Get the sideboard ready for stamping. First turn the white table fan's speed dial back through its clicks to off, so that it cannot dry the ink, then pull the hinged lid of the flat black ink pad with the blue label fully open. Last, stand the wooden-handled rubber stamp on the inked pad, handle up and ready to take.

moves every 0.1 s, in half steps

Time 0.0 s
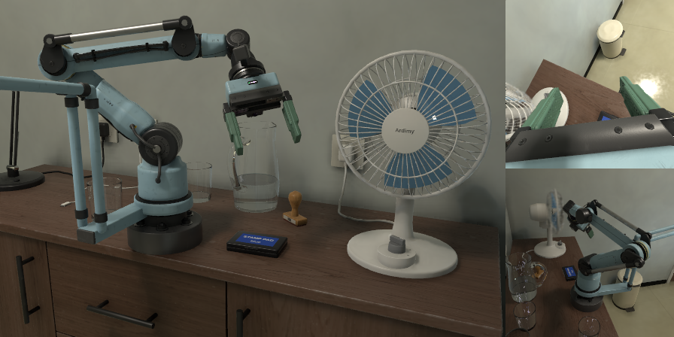C515 R507547466526574438403517481094

hold
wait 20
R513512500514506496496
R525526500528514492490
R540540501542522487500
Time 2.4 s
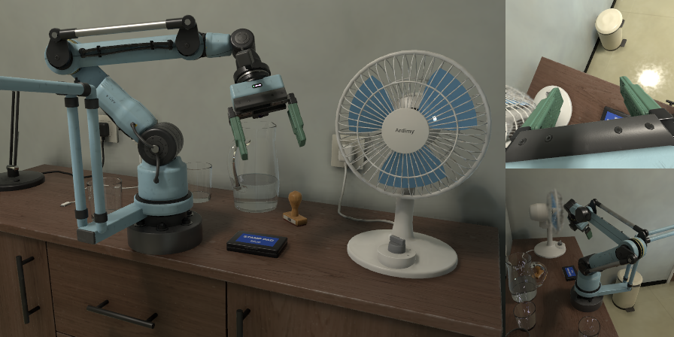C515 R510550466524580445403522488089

R548548501552528483484
R554552501558530479500
R556550502558532477494
R556550502556532476500
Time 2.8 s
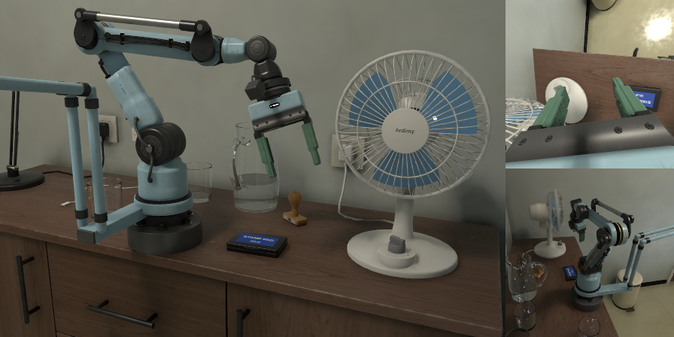C515 R520560466527592472407533518072

R556548502556534476494
R557546500555534474500
R557544500553534473494
R559542501551534473500
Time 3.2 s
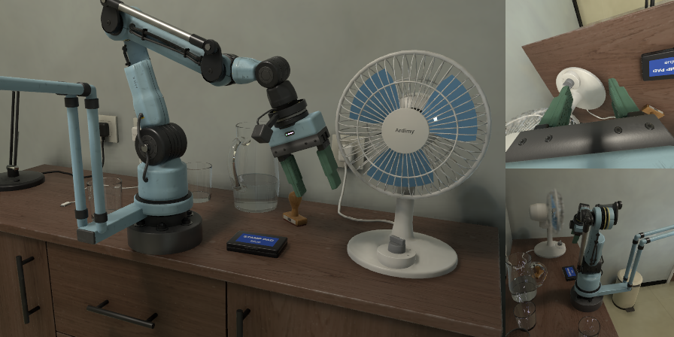C515 R529568466538593495419535546060

R559540501551536473495
R559540501552536471500
R558540498552536469500
R558538496551536468500
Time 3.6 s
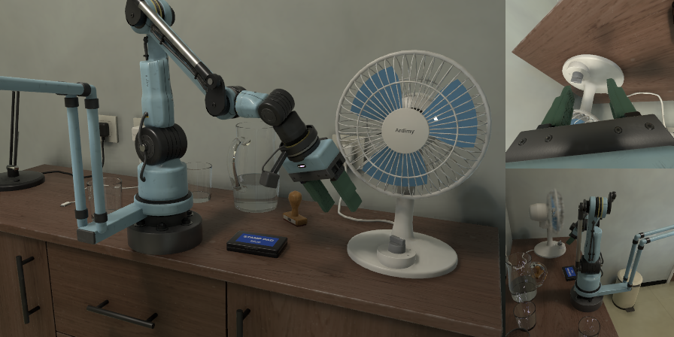C515 R542576466558580516442526577055

R559536494549536468500
R559536492549536468500
R557534494547534467500
R549530491541532471500
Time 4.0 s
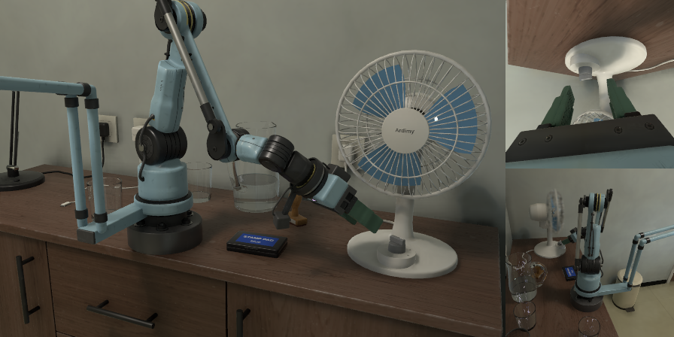C515 R553583465578559523466509594055

R538524494531524477500
R522514497519514487500
R511506499508506494500
hold
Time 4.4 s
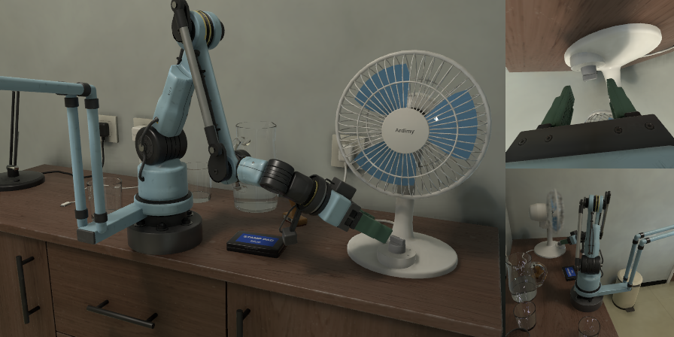C515 R557586464584550522475500597055

hold
hold
hold
hold
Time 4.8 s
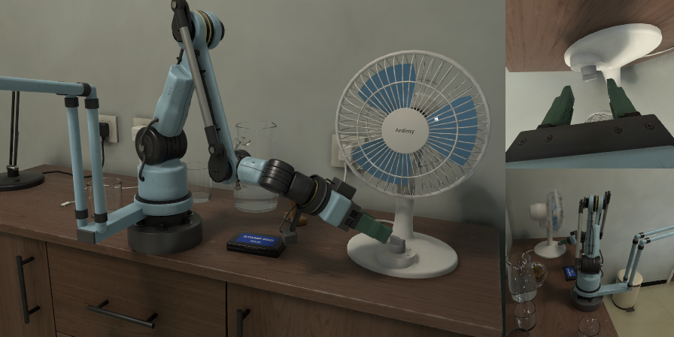C515 R557586464584550522475500597055

hold
hold
hold
hold
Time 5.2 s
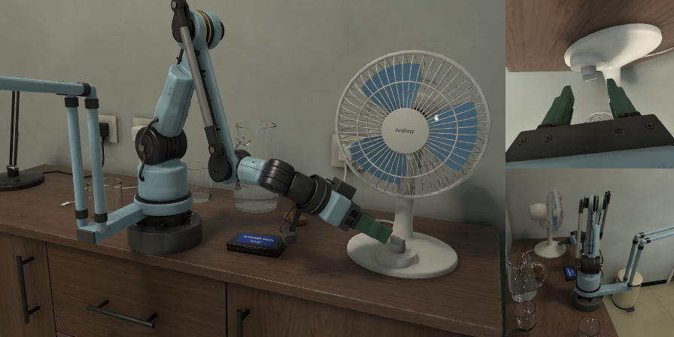C515 R557586464584550522475500597055

hold
hold
hold
hold
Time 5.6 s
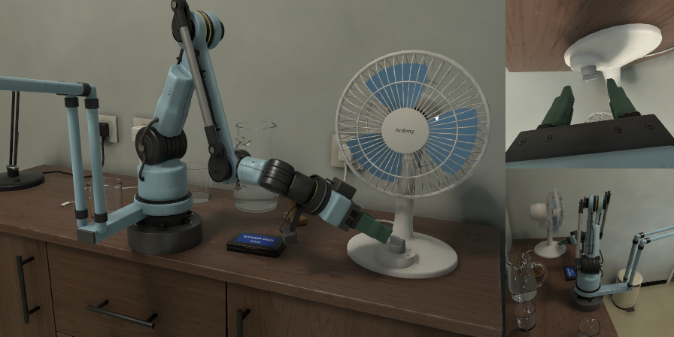C515 R557586464584550522475500597055

hold
hold
hold
hold
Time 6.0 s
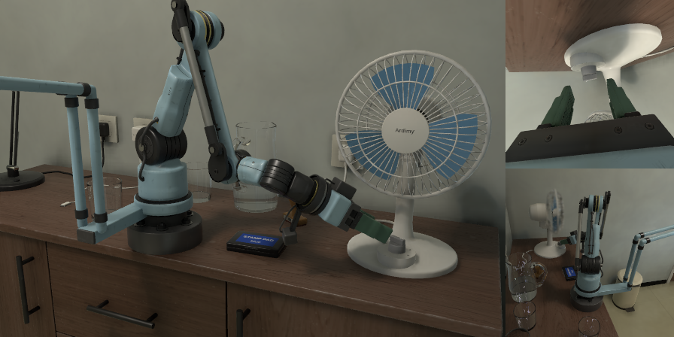C515 R557586464584550522475500597055

hold
hold
hold
R502502501500500500495
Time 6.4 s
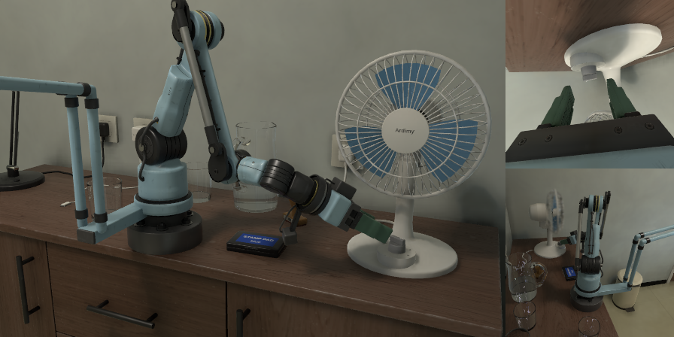C515 R557586464584550522475500597055

R519514506
R537526510500500500492
R546530513
R544528513
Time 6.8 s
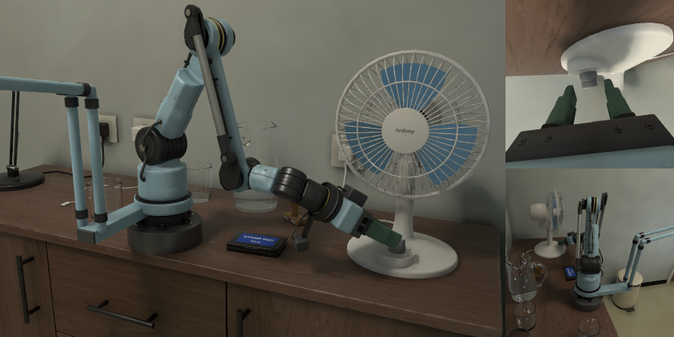C515 R563590466584550522475500597047

R539522511
R531518508
R519512506
hold
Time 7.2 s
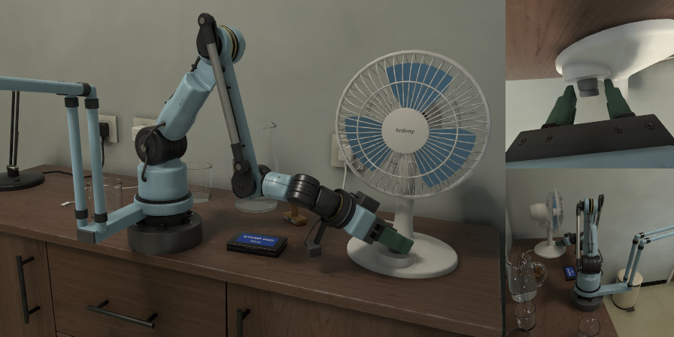C515 R569593468584550522475500597047

hold
R501498498500500500460
R501498498500500500460
R500500500500500500460
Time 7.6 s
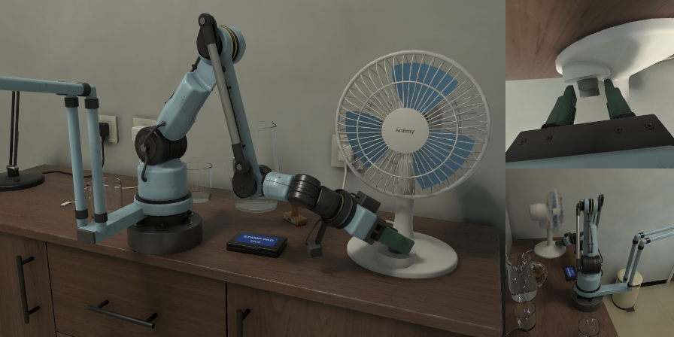C515 R569593468584550522475500597040

hold
R500500500500500500467
hold
hold
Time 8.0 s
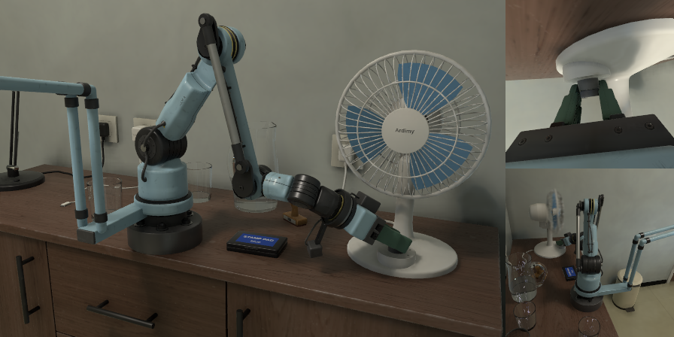C515 R569593468584550522475500597031

hold
hold
hold
hold
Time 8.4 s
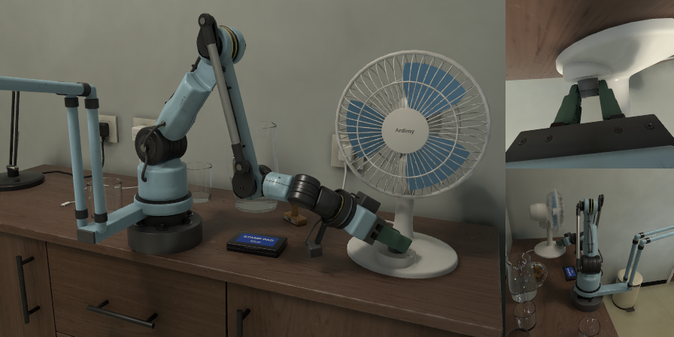C515 R569593468584550522475500597031

R499500502499484502500
R499502504499470502500
R498502506498460506500
R498502506497460509500
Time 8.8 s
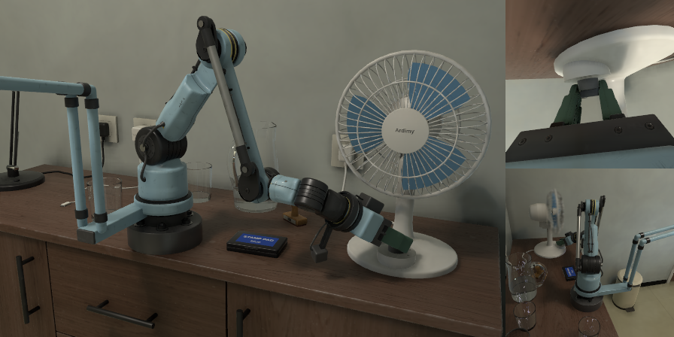C515 R568593468578551536458500591031

R498502506494458511500
R498502506494458511500
R498500506496458507500
R498500506496458505500
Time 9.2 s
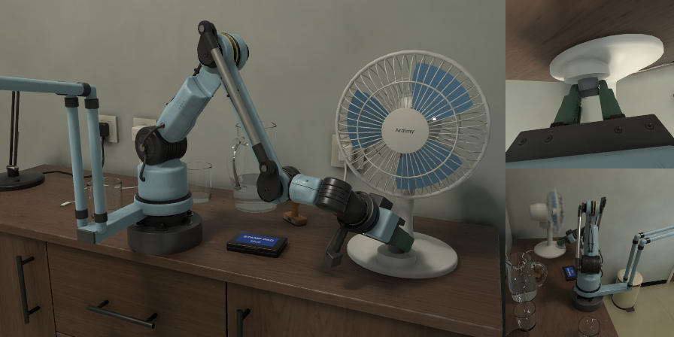C515 R568593468563556553435500576031

R498500506497458503500
R498500506499458504500
R498500506499460502500
R497500508499458502500
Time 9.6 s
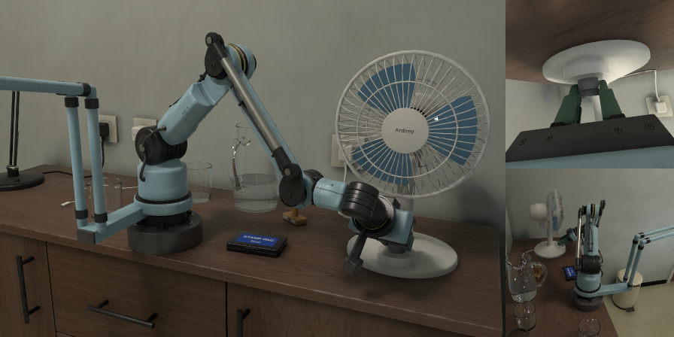C515 R568593469547557568418500557031

R497500508499458502500
R496500507499458502500
R496500507500460500500
R496500507500460500500
